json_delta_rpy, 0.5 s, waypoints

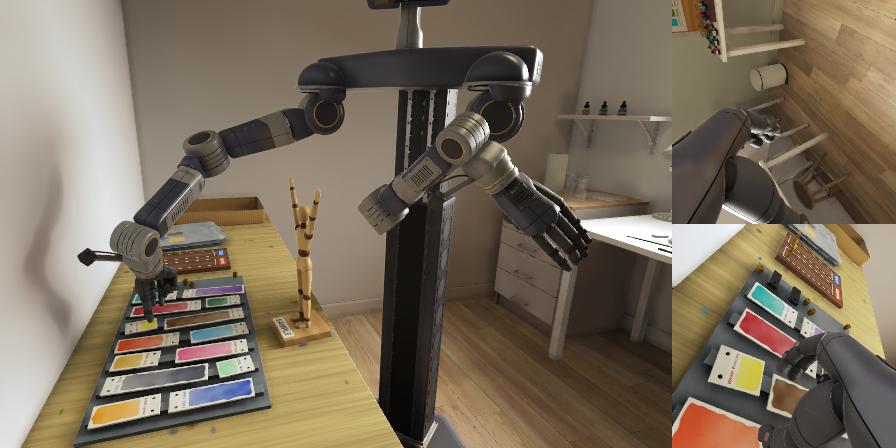R 466 -418 82, -3 -2 -100, -73 -68 3, 56, tips 15 11 124, 24 82 125, 6 83 125, -10 40 66, -21 39 59. L 199 342 312, -70 29 -65, -58 -76 29, 96, tips 15 12 123, 21 -106 124, 4 -106 125, -13 -107 122, -28 -104 102. Base. Camera 967 394 533, -82 -51 -27, -53 85 1

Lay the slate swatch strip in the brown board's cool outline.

{"right": {"position": {"x": -1.6, "y": -2.1, "z": -0.1}, "rotation": {"roll": 0.1, "pitch": -0.1, "yaw": 0.0}, "thumb": {"thumb_x": 0.1, "thumb_y": 0.3, "thumb_z": -0.2}, "index": {"index_x": 0.1, "index_y": -0.3, "index_z": 0.0}, "ring": {"ring_x": -0.1, "ring_y": 0.1, "ring_z": -0.6}, "little": {"little_x": 0.2, "little_y": 0.0, "little_z": 0.0}}, "left": {"position": {"x": -2.1, "y": -2.8, "z": 1.1}, "rotation": {"roll": 0.1, "pitch": -0.1, "yaw": 0.0}}, "base": {"forward": 21.2, "left": 26.2, "turn_left": 1.2}}
